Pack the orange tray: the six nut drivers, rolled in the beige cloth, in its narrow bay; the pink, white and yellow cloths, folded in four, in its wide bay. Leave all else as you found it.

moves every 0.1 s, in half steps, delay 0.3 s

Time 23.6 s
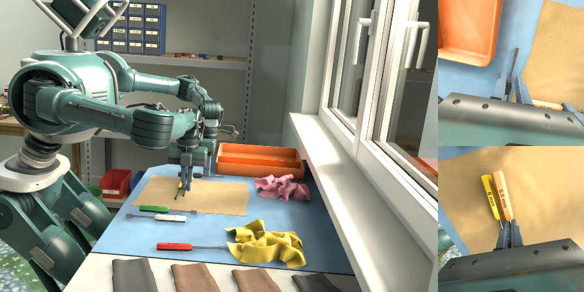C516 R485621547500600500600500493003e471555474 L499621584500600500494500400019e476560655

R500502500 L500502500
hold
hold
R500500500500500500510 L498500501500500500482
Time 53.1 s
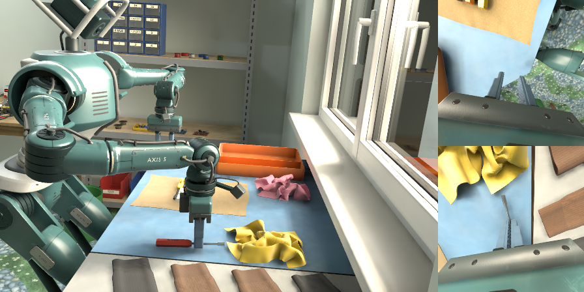C516 R499622466500600500505500400003e430561435 L462610601500600500400500507030e461553676

R491486524500486500500
R489494536500480500500
R490498546500476500500
R490500556501472502500
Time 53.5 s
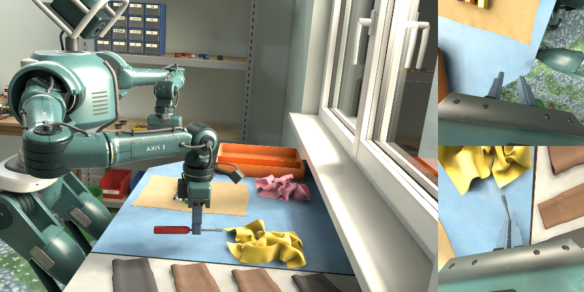C516 R497614468500600500510500401003e430559435 L461610601500600500400500507030e461553676

R487500565501468502500e523498510
R486498571500466500500e528500514
R489498574502464499500
R489500574500464500500
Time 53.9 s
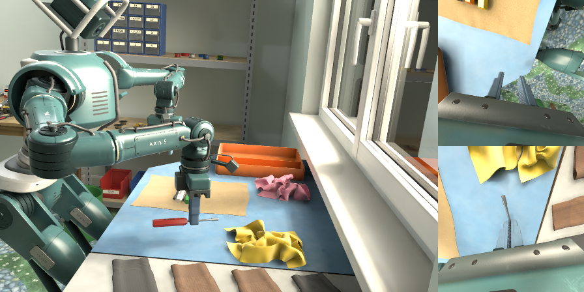C516 R495613478500600500529500404003e432560436 L461610601500600500400500507030e461553676

R489500574500464500500
R489500574500466500500
R489500574501466502500
R489498574503464500500
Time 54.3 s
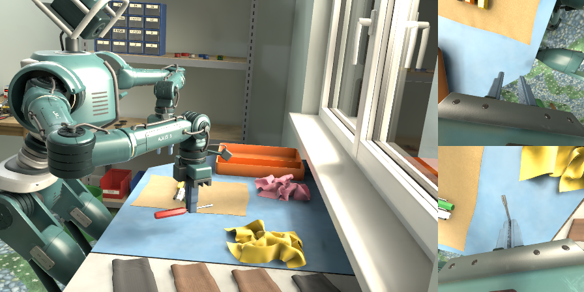C516 R492612492500600501550500414003e440561440 L462610601500600500400500507030e461553676

R490498573502464499500
R490500573499464498500e544498542
R490500576500464500500e545498546
R490498576502464499500
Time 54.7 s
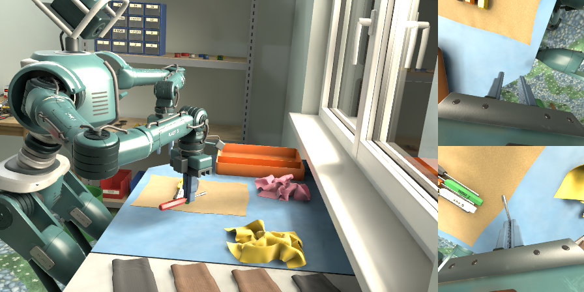C516 R490612511500600501574501433003e449563447 L462610601500600500400500507030e461553676

R490500576502466499500
R490500573500466500500
R492500569500468500500
R494498562502472499500
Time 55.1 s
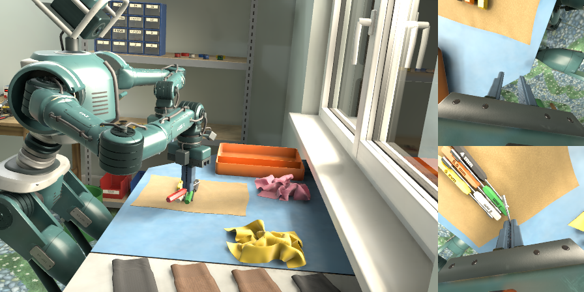C516 R488612528500600502590500456003e459563457 L461610601500600500400500507030e461553676

R494498552502478499500
R494500542500482500500
R499504528500488500500
R501508517500492500500
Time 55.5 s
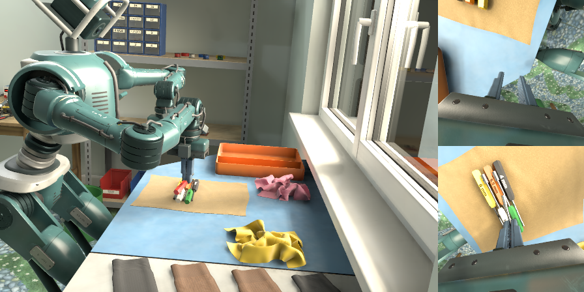C516 R486612541500600502597500476003e467564469 L462610601500600500400500507030e461553676

R500512513
R501514512500496500500
R502516509
R502516509500498500500
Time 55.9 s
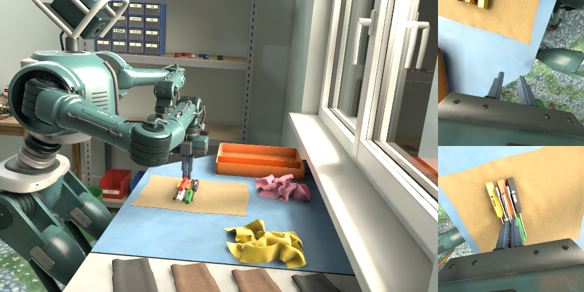C516 R486613549500600502599500488003e470565475 L462610601500600500400500507030e461553676

R500518507500498500500
R499518506500498500500
R500510503
hold
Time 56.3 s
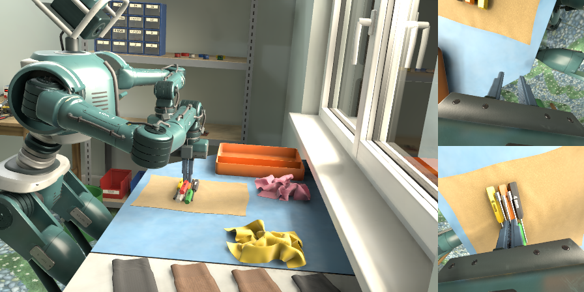C516 R486616552500600502600500491003e470567477 L462610601500600500400500507030e461553676

hold
R500502500
R500504500
hold
hold
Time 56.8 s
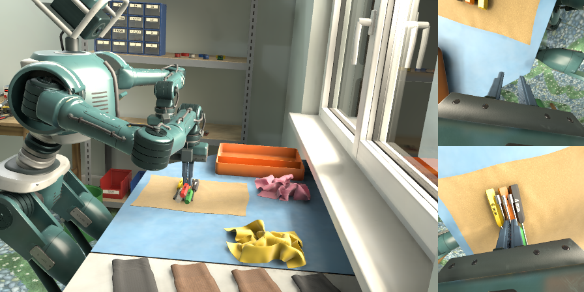C516 R486619553500600502600500492003e470568478 L461610601500600500400500507030e461553676

hold
R500500500500500500510
hold
hold
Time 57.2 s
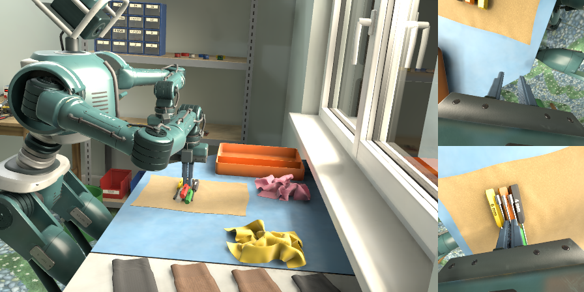C516 R486619553500600502600500492003e470568478 L462610601500600500400500507030e461553676

hold
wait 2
R499488498 L499500496
R496476498 L500502490
R495472496 L500502487
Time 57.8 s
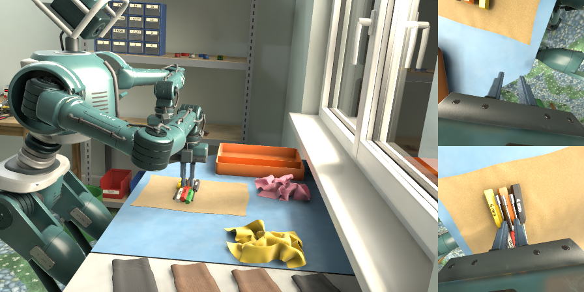C516 R486619553500600502600500492013e470568478 L461610601500600500400500507030e461553676

R495476494 L499502486
R494482492 L499502486
R490486490500500500503 L499504486
R481494482 L498504484
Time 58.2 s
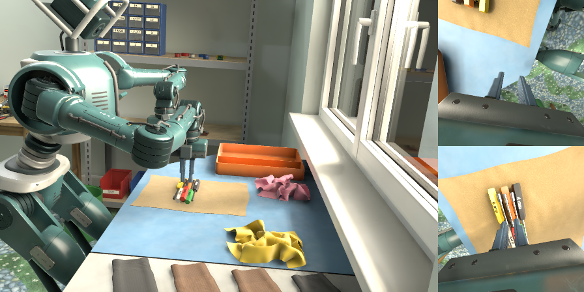C516 R485615552500600502600500492013e470566478 L461610599500600500400500507030e463553674

R471500472 L498504484
R458504462 L497506482
R448504454497500500505 L498508481
R441506449e472496451 L497508480
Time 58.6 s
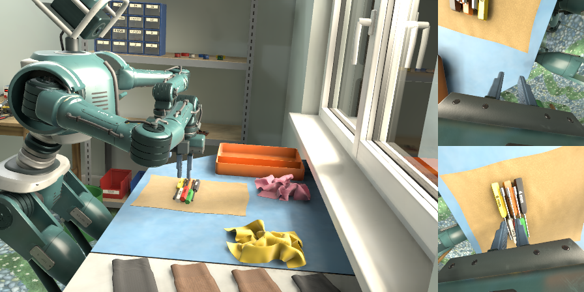C516 R482612550500600502600500492016e469565475 L461611596500600500400500507030e466554671

R439508446498500501503 L496510478500500500497
R442508446 L497512477
R444508450498500501500 L497512477
R452508456 L497512477
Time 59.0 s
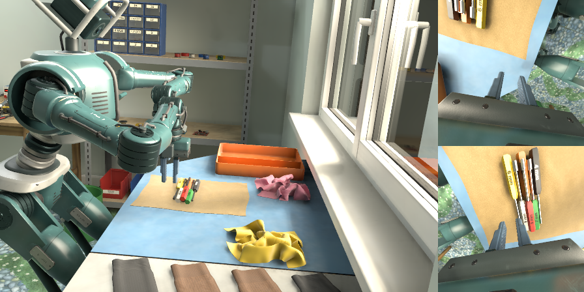C516 R471613540501600501600499492021e464565465 L461612592500600500400500507030e470555666

R461508465 L495512476
R473512478 L493514475
R485516487 L496514475
R490520490 L498516474
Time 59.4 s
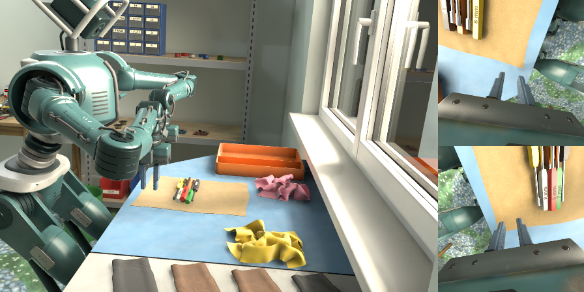C516 R460614530501600501600500492024e455566454 L460615588500600500400500507027e474557660

R492520493 L495514474
R498512497 L496508485
R499504498 L499502496
hold
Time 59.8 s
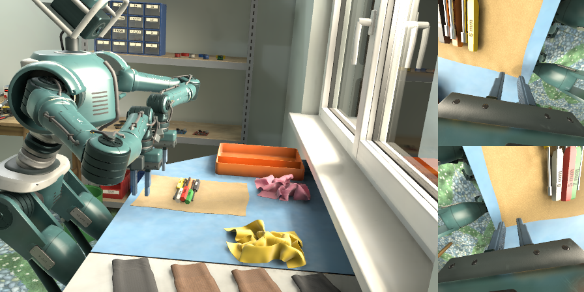C516 R455617526500600501600500492024e451567450 L459618582500600500400500507027e477560654

L500500500
R501502502
R501506502 L500506500
R500510500 L500512500
R500514500 L500514500
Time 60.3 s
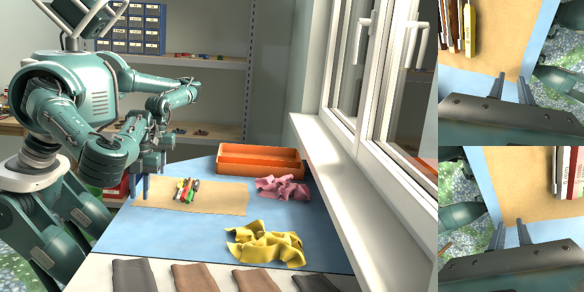C516 R454619525500600501600500492024e450568450 L458619579500600500400500507027e478561651

R500516500 L500516500
R500516500 L500516500
R499512498 L500512500
R499508498 L503508500
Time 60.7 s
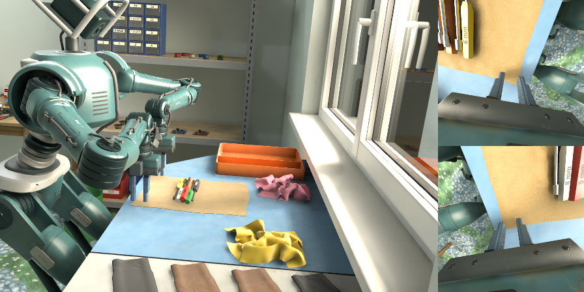C516 R454622525500600501600500492024e450569450 L458621579500600500400500508027e478562651

L503506500500500500497
L501506502500500500508
hold
hold
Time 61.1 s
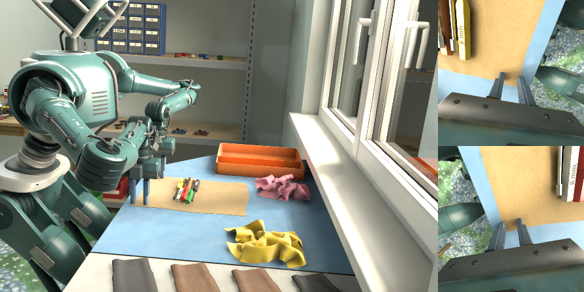C516 R454624525500600501600500492024e449570450 L458624579500600500400500508027e477563651

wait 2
R500504500498500501496 L503504500500500500495
R503504500498500501490 L504504499500500500490
R504504499 L506504501
R504504499500500500496 L506504501502500499495
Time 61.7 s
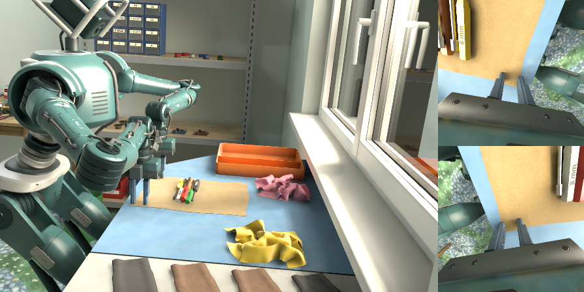C516 R454624525500600501600500492024e449570450 L458624579500600500400500508025e477564652

R506504498 L506504501
R504504499500500500497 L506504501500500500497
R506504498 L506504501
R504504499 L506504501500498500495
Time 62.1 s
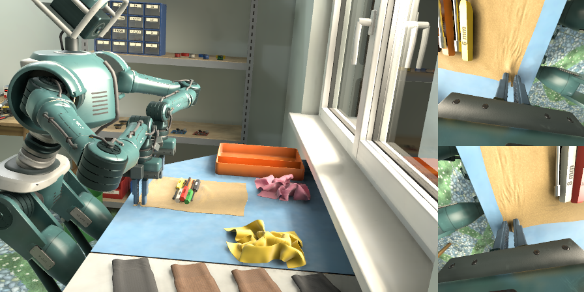C516 R455624525500600500600500492012e450570450 L459624579500600499400500508012e477563652

R506504498 L506504501
L506504501
hold
hold
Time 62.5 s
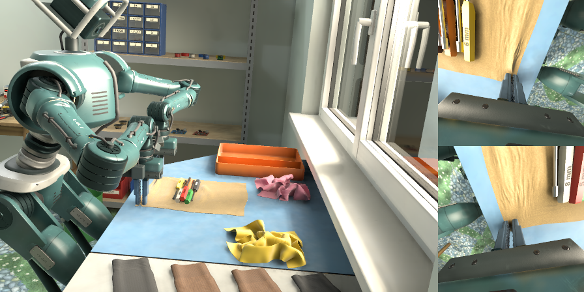C516 R456624525500600500600500492008e450570450 L460624579500600499400500508002e477563652

hold
R504496499500500503500 L504496502501500502500
R504488499 L506488501502500503500e504484499
R504482499501500504500 L506482501502500506500
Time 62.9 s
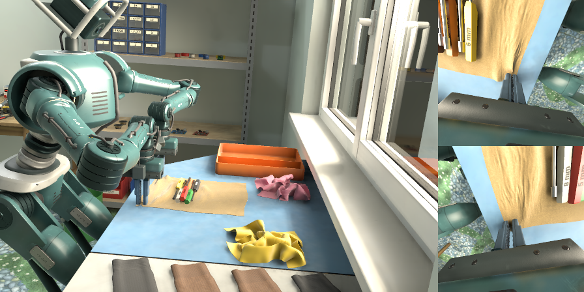C516 R456624525500600500600500492008e450570450 L460624579500600499400500507002e477563652

R504480499500500507495 L504480499500500507500
R507480500500500507500 L504480499500500507500
R510480500500500507500 L507480500500500507500
R510482500500500507500 L510482500500502507500
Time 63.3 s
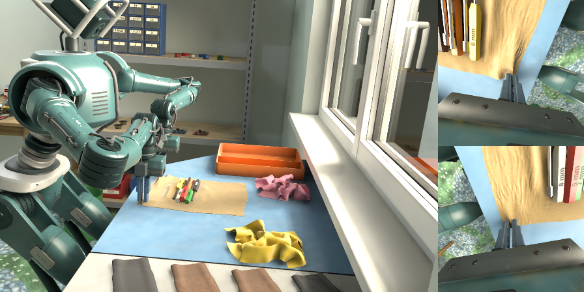C516 R457621525497600501600503492006e450569450 L461621579497600500400497507002e478561652

R507490500 L507490500
L502498499500500503500
hold
hold
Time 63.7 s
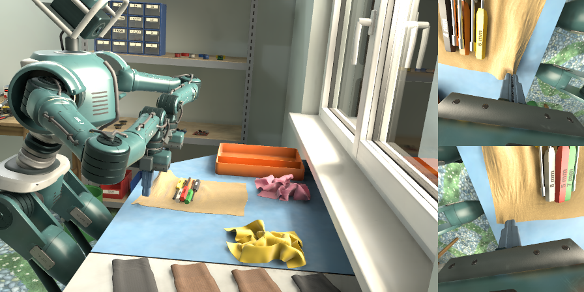C516 R459617525492600501599508492000e451566450 L463617579492600501401492508002e478559653

R500500500 L500500500
R498500501500500500515
R492502506499500496500
R487506510500500493525
R484508509501500492500
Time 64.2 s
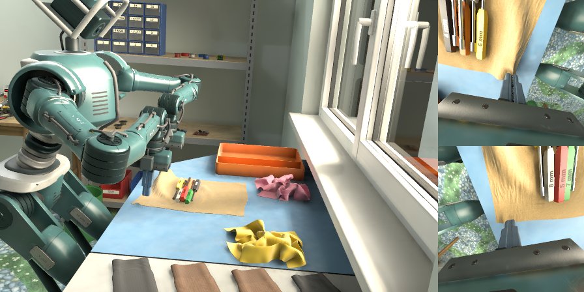C516 R459617525492600501599508492000e451566450 L463617579491600501401491508002e478559653

R487508510500500493514
R490508507498500494500
R494510505498500494500
R496512501
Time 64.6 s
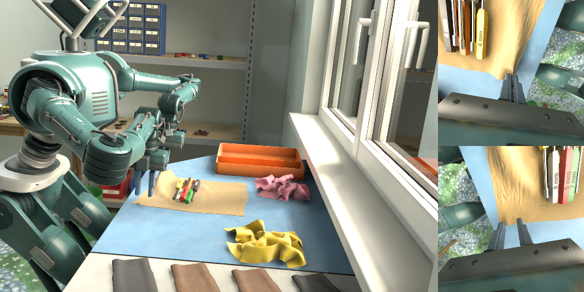C516 R457617526495600501600505492025e452567451 L463617579491600501401491508002e478559653

R498512501
R500512500
R500514500
R500516500
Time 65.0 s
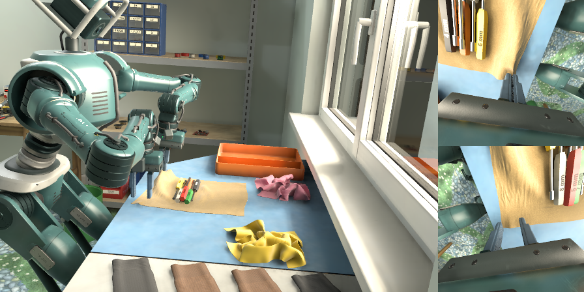C516 R455620527500600500600500492035e453569452 L463617579491600501401491508002e478559653

R500514500
R500508500
hold
hold
